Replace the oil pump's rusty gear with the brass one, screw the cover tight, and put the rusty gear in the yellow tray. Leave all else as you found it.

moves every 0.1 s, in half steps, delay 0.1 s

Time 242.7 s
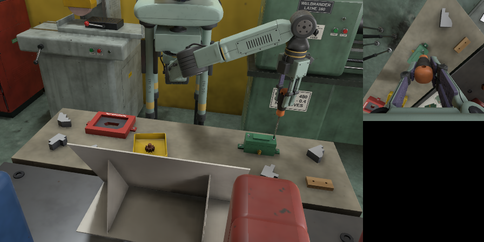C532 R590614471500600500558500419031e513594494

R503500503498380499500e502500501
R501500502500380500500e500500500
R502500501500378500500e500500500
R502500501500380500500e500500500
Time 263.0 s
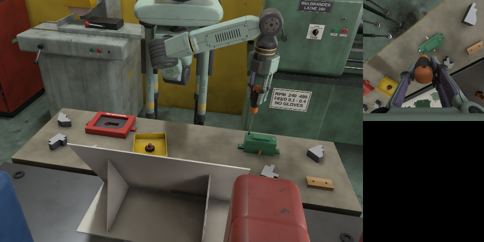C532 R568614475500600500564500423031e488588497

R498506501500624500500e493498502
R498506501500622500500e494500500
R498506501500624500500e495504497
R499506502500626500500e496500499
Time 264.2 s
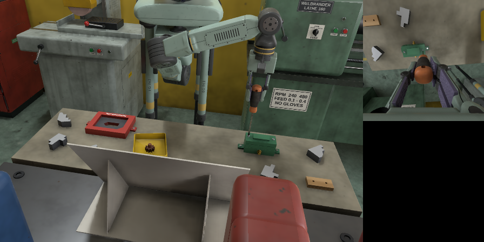C532 R568614477500600500407500536031e487588498

hold
hold
hold
R501498498e503506495
R500492500500494500500
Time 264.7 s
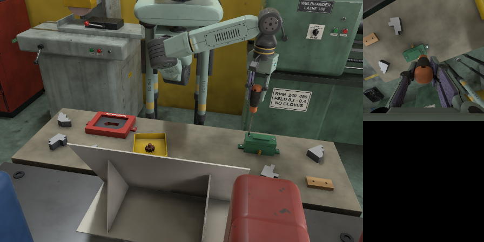C532 R568614477500600500416500555031e487588497

R498492499500454500500
R496498499500408500500
R497502497500384500500
R499502498500382500500e507520487
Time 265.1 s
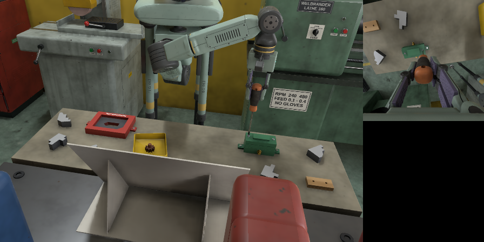C532 R567613477500600500403500524031e488592495

R499500498500380500500e503504497
R499498498500380500500e499496502
R499500498500380500500e499498502
R499500496500380500500e500500500
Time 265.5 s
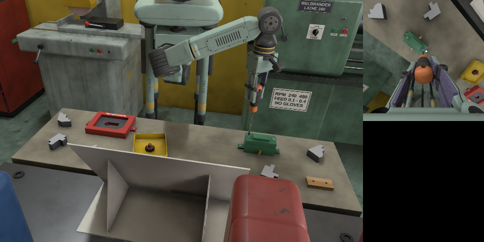C532 R567614476500600500419500442031e489594493

R501500496500378500500e502500501
R501500496500378500500e502498501
R503500497500380500500e502498501
R503500497500380500500e502498501
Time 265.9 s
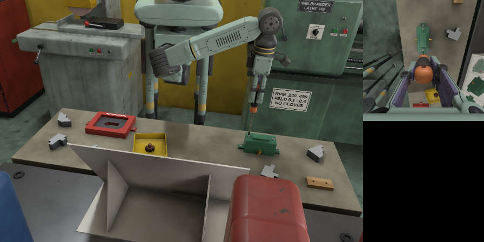C532 R567614475500600500493500400031e489594494

R504500499500378500500e504500499
R504500499500378500500e504502499
R504500501500378500500e502500501
R504500501500378500500e502500501
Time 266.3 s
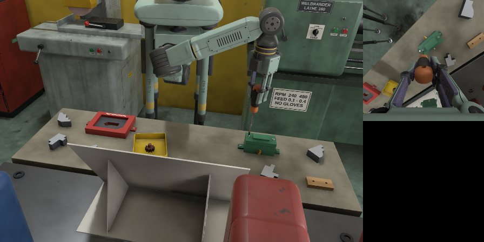C532 R568614475500600500571500430031e490594493

R504498501500376500500e502500501
R503498503500378500500e502502499
R501500502500380500500e500502500
R501500502500378500500e500500500
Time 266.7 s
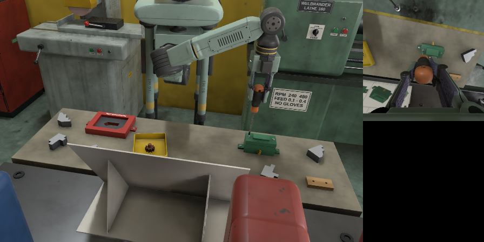C532 R569614475500600500600500510031e491594493

R501500504500378500500e500500500
R501500504500388500500e498500499
R499506502500428500500
R500510500500482500500
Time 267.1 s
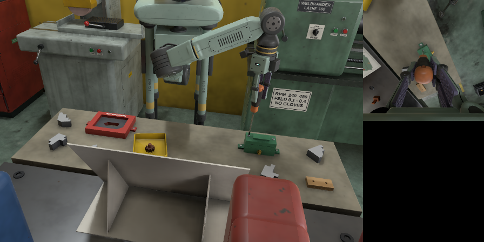C532 R569614476500600500557500582031e491594493

R501510498500544500500
R501506496500592500500e487472519
R499506496500616500500
R499506496500620500500
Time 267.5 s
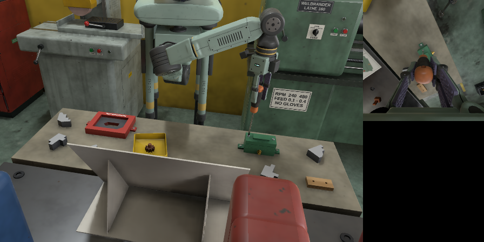C532 R569614476500600500573500568031e490592495

R499506496500624500500e491486510
R499506496500624500500e496502499
R497506497500624500500e494500500
R497506497498622499500e494504500
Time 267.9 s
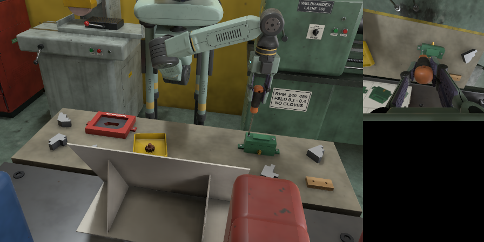C532 R568615475500600500599500488031e488588497

R496506499498620499500e494506498
R496506499500624500500e494502498
R496506499500624500500e494502498
R498506501500624500500e493496502
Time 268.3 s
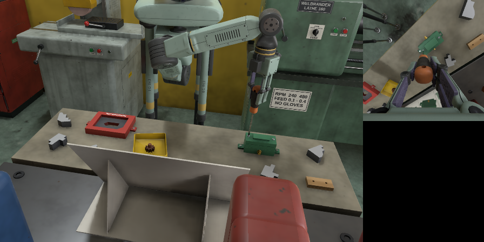C532 R568615475500600500564500423031e487588497

R498506501500624500500e496502501
R498506501500624500500e497506497
R499506502500622500500e496500501
R499506502499622502500e498500499
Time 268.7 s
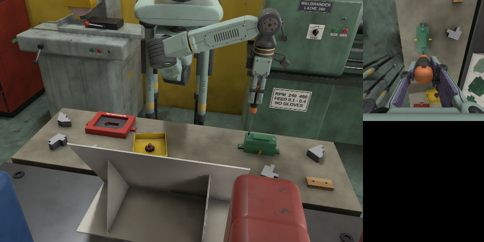C532 R567615476500600500470500404031e487588498

R501506504499622502500e499504498
R501506502499624502500e498500501
R501506502500622500500e501502498
R503506503500624500500e501502498
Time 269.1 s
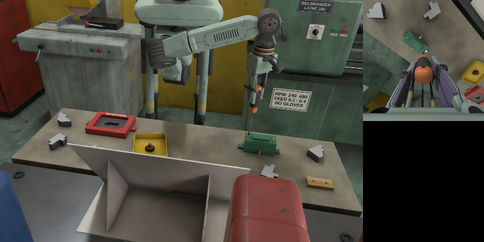C532 R567615477500600500408500461031e486588498

R504506501500622500500e502502499
R504506501500616500500e504510493
R502506499500576500500
hold
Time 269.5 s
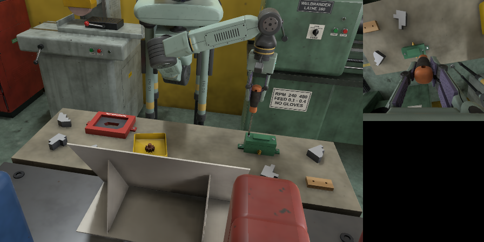C532 R568615477500600500410500544031e487589497

hold
R500506500500502500500
hold
hold
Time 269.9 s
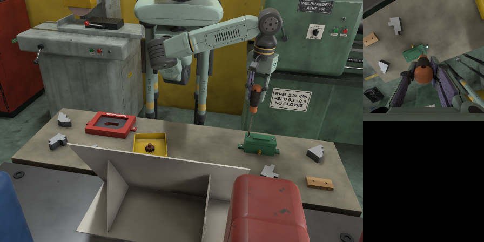C532 R568615477500600500417500555031e487589497

R501498498
R501492498502494501500
R498492499500452500500e510520486
R498498499500408500500
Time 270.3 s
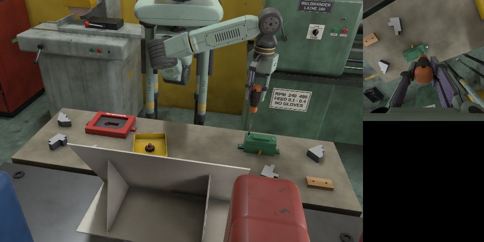C532 R568614477500600500416500554031e487588497

R497502497500384500500
R497502497500378500500e503518488
R497500497500380500500e499502498
R499498498500382500500e499496502
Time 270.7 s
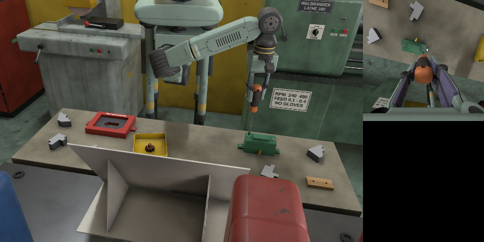C532 R567614476500600500402500481031e489595493

R499500498500380500500e499498502
R501500496500380500500e499498502
R501500496500380500500e502498501
R501500496500378500500e502500501
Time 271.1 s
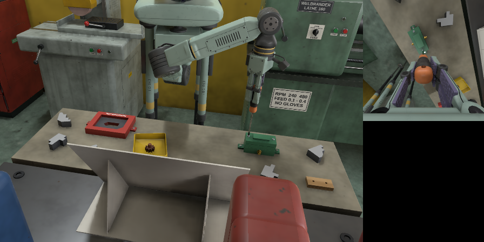C532 R567614476500600500451500413031e489594493

R503500497500378500500e502500501
R503500497500380500500e504500499
R504500499500380500500e502500499
R504500499500378500500e502500501
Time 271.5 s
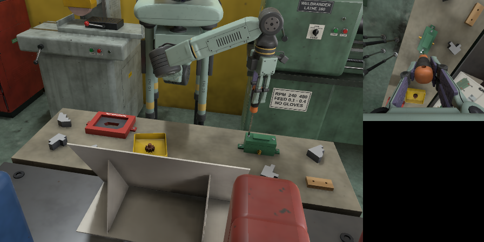C532 R568614475500600500535500406031e490594493

R504500501500380500500e502500501
R504500501500380500500e502502501
R504498501500378500500e502502499
R503498503500376500500e504500499
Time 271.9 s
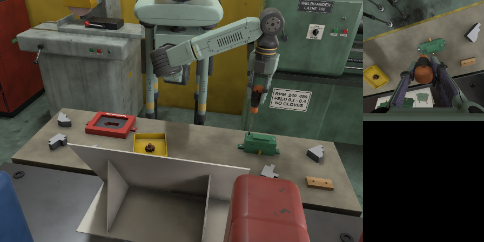C532 R568614475500600500594500466031e490594493

R501500502500378500500e500500500
R501500504500380500500e500500500
R501500504500378500500e500500500
R501500504500386500500e500500500
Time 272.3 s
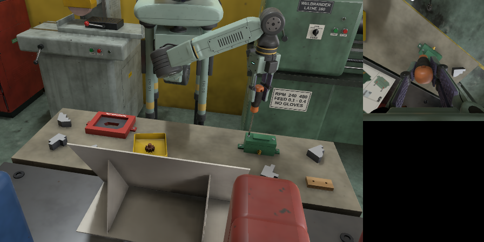C532 R569614476500600500586500551031e491595493

R499506502500428500500
R500510500500482500500
R501508498500544500500
R501506496500592500500e487472517
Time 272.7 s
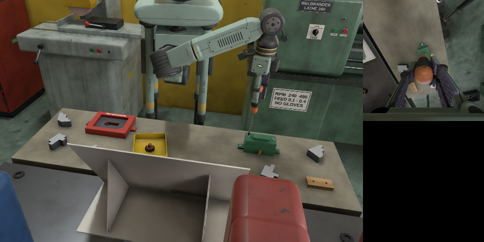C532 R569615476500600500548500588031e490595493

R499506496500618500500
R499506496500624500500
R499506496500624500500e493486511
R499506496500622500500e496502501
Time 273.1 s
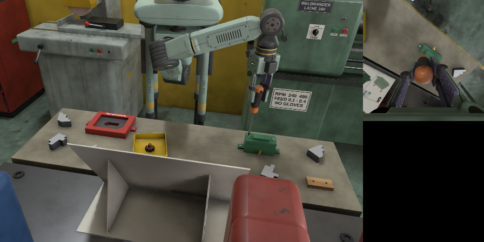C532 R569615476500600500595500532031e488588497

R497506495500624500500e493500502
R497506497500624500500e494502500
R496506499498624499500e491498502
R496506499498624499500e492502500
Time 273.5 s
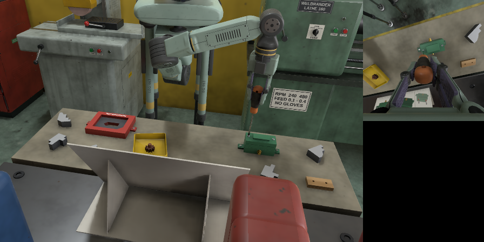C532 R568615475500600500585501448031e488588497

R496506499500624500500e495508497
R498506499500624500500e494502500
R498506501500624500500e494502500
R498506501498624499500e495506497
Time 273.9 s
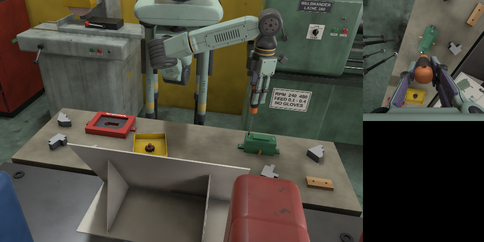C532 R567615475500600501515501401031e487588498

R499506502500622500500e496502501
R499506502500624500500e496502499
R501506502499624502500e498502499
R501506502499622502500e498500499
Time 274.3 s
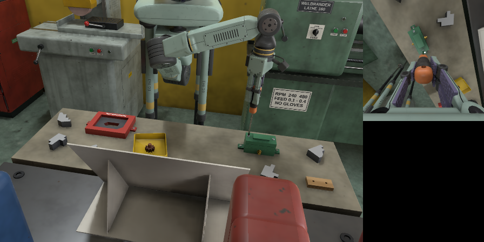C532 R567615476500600501433501426031e486588498

R501506502499622502500e500502500
R503506503500622500500e500502500
R504506501500622500500e501502498
R504506501500616500500e500498500
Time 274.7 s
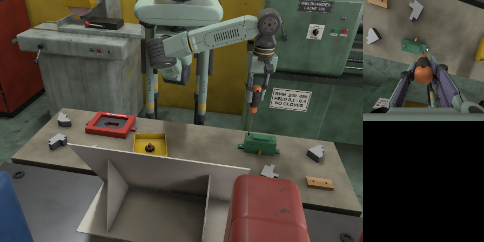C532 R567615477500600500400500503031e486588498

R502506501500574500500
R501506498500530500500
R501506498
hold
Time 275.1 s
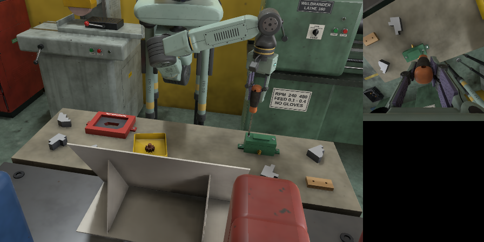C532 R568615477501600500416501555031e486587498

hold
R500498500
R501492498500494500500
R498492499500454500500
R498498499500408500500e510536476
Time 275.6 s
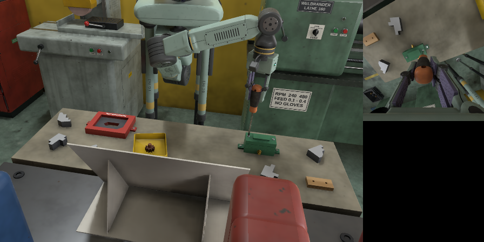C532 R568614477500600500416500554031e487587498

R498502499499382502500
R497502497499378502500e512532478
R497500497500380500500e504514491
R497500497500380500500e501504498
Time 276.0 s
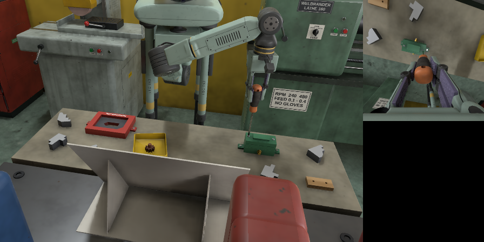C532 R567614477500600500402500482031e489594494

R499500496500382500500e502498501
R501498496500380500500e502498501
R501500496500378500500e502498501
R501500496500378500500e502498501
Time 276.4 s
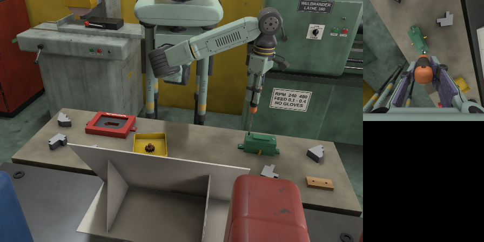C532 R567614476500600500451500413031e489595493

R503500497500380500500e502498501
R502500499500380500500e502500499
R502500499500380500500e504500499
R504500499500380500500e504500499
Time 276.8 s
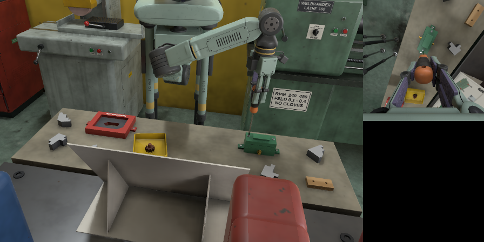C532 R568614475500600500536500407031e489594493

R504500499500380500500e504500499
R504500501500380500500e502500501
R504500501500380500500e502500501
R503498503500378500500e502500501
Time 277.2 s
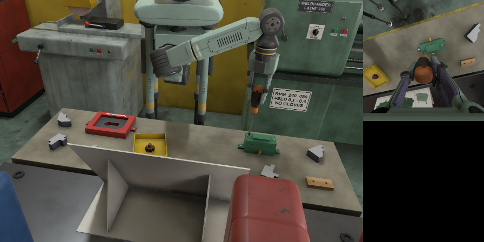C532 R568614475500600500594500467031e490595493

R503498503500380500500e502500501
R501500504500378500500e502500501
R501500504500378500500e500500500
R501500504500386500500e498500499
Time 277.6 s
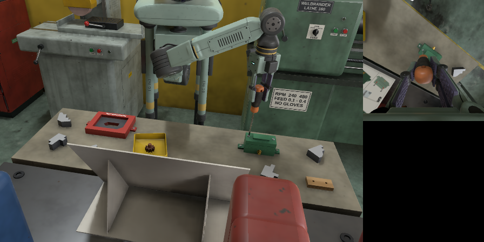C532 R569614476500600500586500551031e491595493

R499506502500428500500
R500510500500480500500
R501508498500542500500
R501506496500592500500
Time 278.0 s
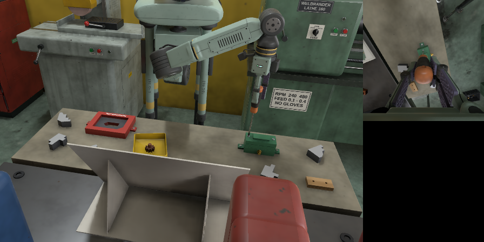C532 R569615476500600500548500588031e490595493

R499506496500618500500e485464525
R499506496500622500500
R499506496500622500500e491486510
R499506496500624500500e496502499
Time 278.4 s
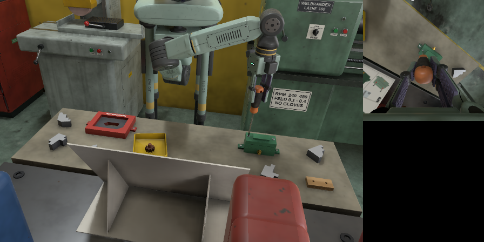C532 R569615476500600500595500532031e488589497

R497506497500624500500e494500500
R497506497500624500500e492504500
R496506499500622500500e491500502
R496506499500622500500e494502500
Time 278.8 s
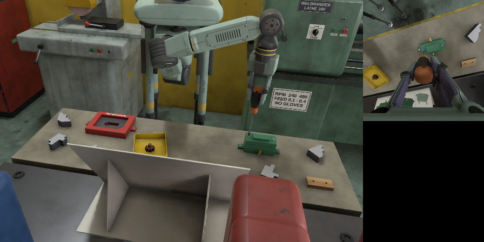C532 R568615475500600500590500457031e488588497

R496506501500624500500e495508497
R498506501500624500500e494502500
R498506501500624500500e494502498
R499506502500624500500e496498501
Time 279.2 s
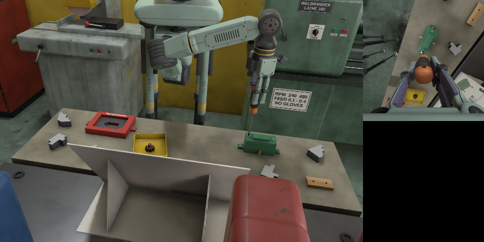C532 R567615475500600500514500401031e487588498

R499506502500624500500e496500501
R499506502500622500500e497506497
R501506502500624500500e496500501
R501506502500622500500e498500501
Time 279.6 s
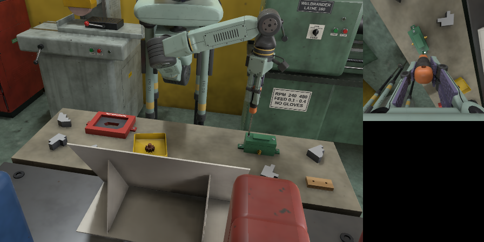C532 R567615476500600500433500426031e486588498

R503506503500622500500e501506496
R503506503500624500500e501506496
R504506501500620500500e501502498
R504506501500616500500e500500500
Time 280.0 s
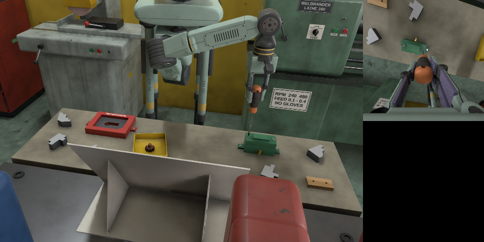C532 R567615477500600500400500493031e486588498

R502506499500576500500
hold
hold
hold
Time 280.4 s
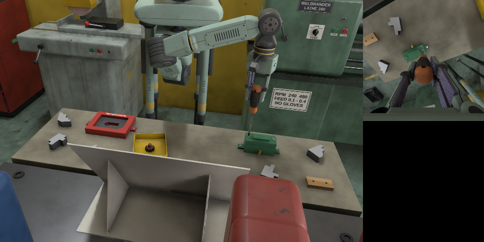C532 R568615477500600500416500555031e487587498

R501498498
R500492500500494500500
R500492500500454500500
R498498499500408500500
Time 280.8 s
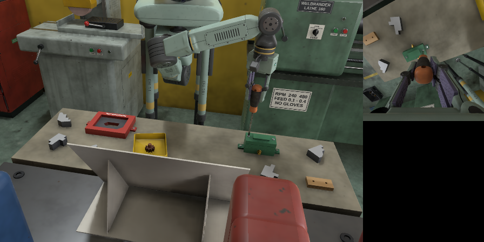C532 R568614477500600500416500554031e487587498

R497502497500384500500e512544470
R497502497500382500500e510534478
R497500497500378500500e505516489
R499500498499380502500e502502499
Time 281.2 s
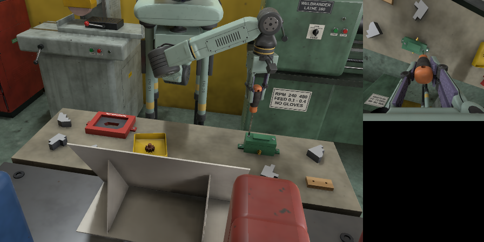C532 R567614476500600500404500471031e489594493

R499500498500378500500e502498501
R501500496500380500500e499500502
R501498496500382500500e502500501
R501500496500380500500e502500501
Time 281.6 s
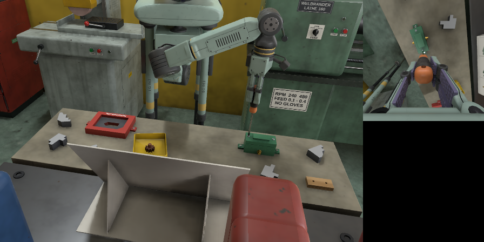C532 R567614476500600500460500408031e489595493

R503500497500378500500e500500500
R503500497500378500500e500500500
R502500499500378500500e502500501
R504500499500378500500e502500501
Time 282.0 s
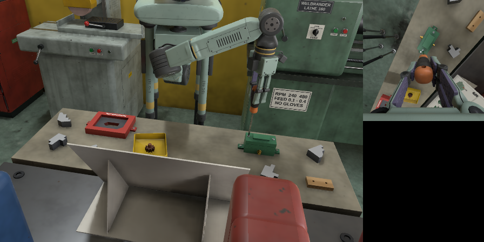C532 R568614475500600500546500411031e490595493

R504498499500380500500e502500501
R504500501500380500500e502500501
R503500503500378500500e500502500
R503500503500378500500e502500499
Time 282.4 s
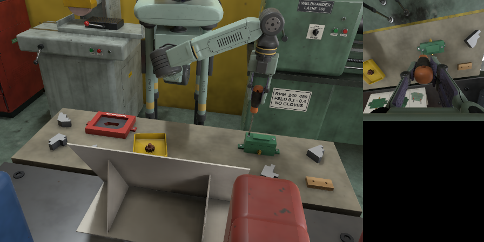C532 R568614475500600500598500478031e490595493

R503500503500380500500e502500499
R501500502500378500500e502500501
R501500504500378500500e500500500
R499500504500388500500e500500500
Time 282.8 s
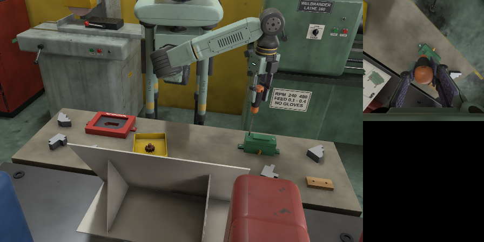C532 R569614476500600500579500562031e491595493

R499506502500430500500
R500510500500480500500
R501510498500542500500
R501508496500590500500e487472517
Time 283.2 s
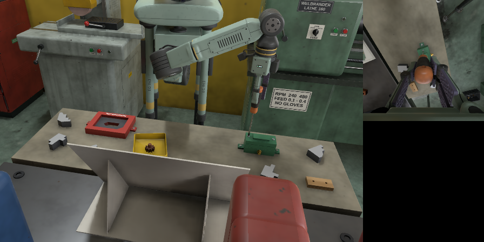C532 R569615476500600500551500586031e490596493

R501508496500612500500e486464523
R499508496500620500500
R499508496500622500500e491486510
R497508495500620500500e495498503
